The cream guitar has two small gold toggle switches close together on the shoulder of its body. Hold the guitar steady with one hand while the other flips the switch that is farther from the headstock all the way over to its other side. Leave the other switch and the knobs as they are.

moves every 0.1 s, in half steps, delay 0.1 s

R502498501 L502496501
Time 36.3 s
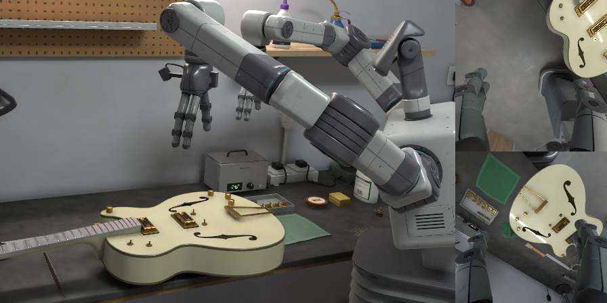C517 R527603678500600500467500405126t500425646i512574647m488574647e604560735 L491592566500600500533500595126t500575645i512426647m488426647e557570509

R502508500500496500500t500506500i500494500m500494500 L497508507499504502500
R501524498500490500500t500512500i500489500m500489500 L489524515497508507500e481514506
R499550494500482500500t500511500i500489500m500489500 L474548529493516512500e469530509
R494574491500474500500t500509499i500490499m500490499 L458570541491522516500e464532514
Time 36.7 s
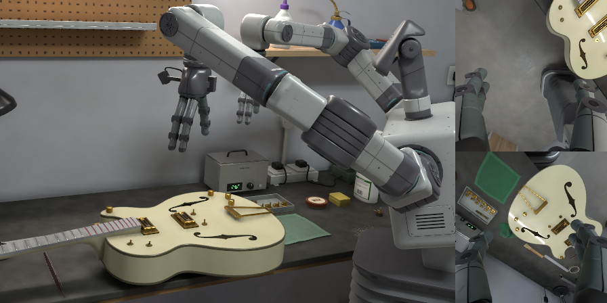C517 R526606678500600500472500404115t500434646i512565647m488565647e603561735 L489595568497600499536502593126t500575645i512426647m488426647e556571509

R491590488500468500500t500507500i500491500m500491500 L450590551489528521500
R493590487498466500500t500506500i500496500m500496500e473538506 L450590551489528523500
R496592484498464500500t500499500e474536504 L452590550489530523500
R496590484500466502500t500506502i500491501m500491501 L454590548489530523500
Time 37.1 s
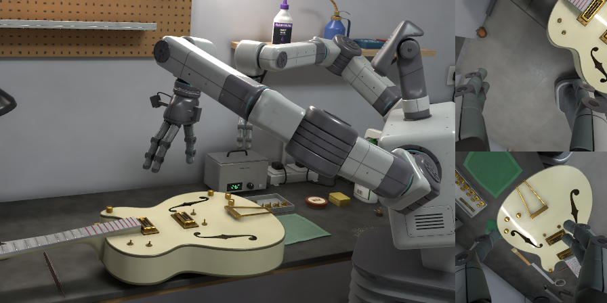C517 R524625675501600500494500400097t500442646i512557647m488557647e599568737 L478614578482598493552516584126t500575645i512426647m488426647e550576512

R492592485500466502500t500498500i500498500m500498500 L454592548489530523500
R491592486498466500500t500502500 L451594546489528521500
R493594487498466500500t500515500i500491500m500491500e470546497 L451596546489528521500e467516534
R493592487500466500500t500502499i500502499m500502499e471540492 L453598546491530523500e471514533
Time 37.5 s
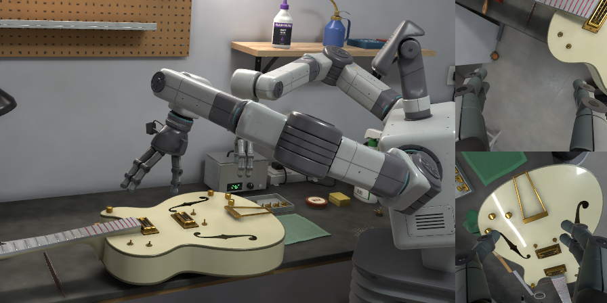C517 R522645671501600500519499402094t500443646i512553647m488553647e593577738 L467633587466594490565531570126t500575645i512426647m488426647e545580516

R492586485500468502500e471540490 L459590543491528523500e472516531
R495576487500472502500e473544492 L465582533492524520500
R495560489499478502500i500503500m500503500e480534492 L473564527493520516500
R498544492498484500500e484524491 L484548520494514512500
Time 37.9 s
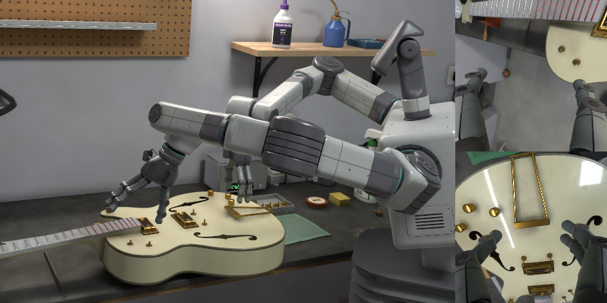C517 R520662669500600500539500408092t500445646i512554646m488554646e588584736 L458652595451587492571545554126t500575645i512426647m488426647e539583522

R499522496500490500500e488516493 L493524512497508507500
R502506500 L497508505
hold
hold
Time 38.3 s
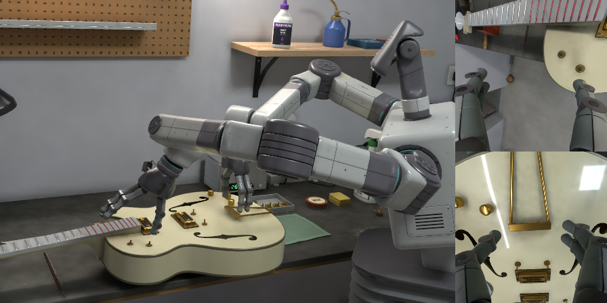C517 R520667668500600500545500411094t500444646i512555647m488555647e586587735 L456657597448585493572548550126t500575645i512426647m488426647e538585525

hold
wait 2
R503496503 L505494503
R505494503
L504492501
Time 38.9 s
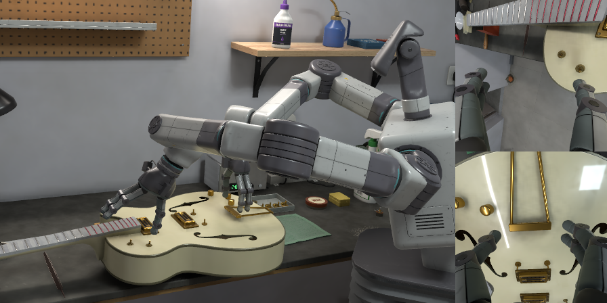C517 R520667668500600500545500411094t500444646i512555647m488555647e586587735 L456657597448585493572548550126t500575645i512426647m488426647e538585525

hold
hold
R500516502t500505500i500497500m500497500 L500508498
R500534502t500511500i500491500m500491500 L497518497
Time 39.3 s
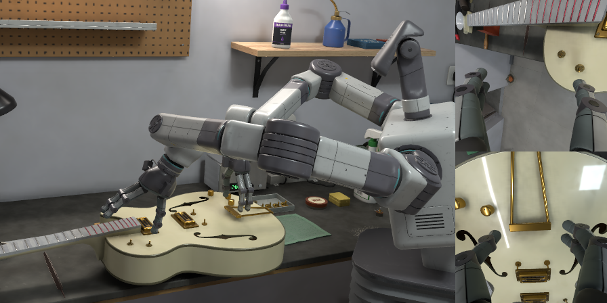C517 R520667668500600500545500411094t500444646i512555647m488555647e586587736 L456657597448585493572548550126t500575645i512426647m488426647e538585524

R500540502t500513500i500488500m500488500 L497526497
R500530500t500509500i500489500m500489500 L500524500
R502524501i500495500m500495500 L502522501
R506520501t500498500i500496500m500496500e495506495 L504518501
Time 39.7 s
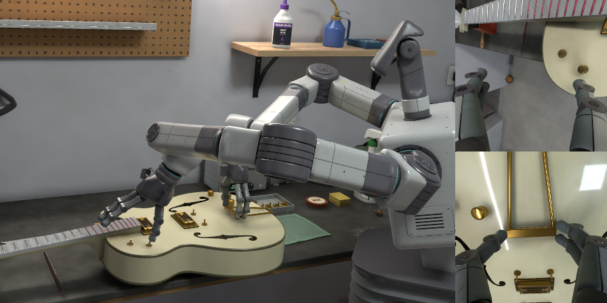C517 R519674668500600500545500411075t500453646i512546647m488546647e585591736 L455662597448585493572548550126t500575645i512426647m488426647e537586525

R504514501t500501500i500495500m500495500e495506495 L502514501
R502508501t500506500i500493500m500492500e495506495 L502510501
R502506501t500509500i500493500m500491500 L499506504
Rt500511500i500493500m500491500 L498500509
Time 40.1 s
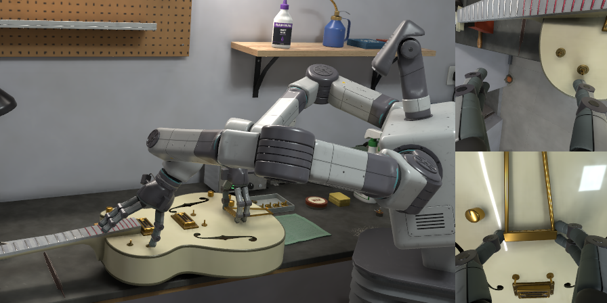C517 R520676668500600499545499411075t500452646i512543647m488545646e585591735 L456666597448585493572548550126t500575645i512426647m488426647e536588525

Rt500512500i500492500m500490500 L495496514
Rt500512499i500491499m500489500 L495496515
Rt500513499i500490499m500488500 L495496515
Rt500514499m500487500 L496496517
